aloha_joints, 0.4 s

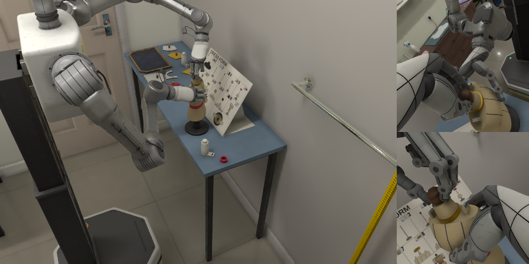R joints 25 6 -66 93 -39 -75 148, 590 113 1028, 62 60 -50, 70 -72 0, 73, tips 11 4 134, 25 93 136, 7 94 135, -11 93 131. L joints 84 49 -88 90 133 -65 -81, 601 116 1112, -1 -1 -100, 56 83 -1, 18, tips 16 -33 134, 25 -68 135, 6 -67 134, -11 -46 60. Torso joints 911. Base. Camera 45 -1137 1916, 31 70 -64, 91 -42 -1
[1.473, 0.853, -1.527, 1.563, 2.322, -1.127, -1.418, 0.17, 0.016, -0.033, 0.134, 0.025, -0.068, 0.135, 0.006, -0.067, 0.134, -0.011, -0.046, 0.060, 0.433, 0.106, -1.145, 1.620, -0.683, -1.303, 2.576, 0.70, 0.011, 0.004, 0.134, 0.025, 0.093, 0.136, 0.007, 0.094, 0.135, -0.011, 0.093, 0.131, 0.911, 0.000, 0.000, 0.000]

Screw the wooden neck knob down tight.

[1.469, 0.850, -1.531, 1.560, 2.317, -1.124, -1.421, 0.03, 0.010, -0.072, 0.116, 0.022, -0.044, 0.125, 0.006, -0.052, 0.127, -0.011, -0.046, 0.060, 0.430, 0.084, -1.140, 1.603, -0.699, -1.332, 2.584, 0.56, 0.012, 0.037, 0.131, 0.024, 0.076, 0.134, 0.007, 0.084, 0.134, -0.010, 0.088, 0.131, 0.911, 0.000, 0.000, 0.000]
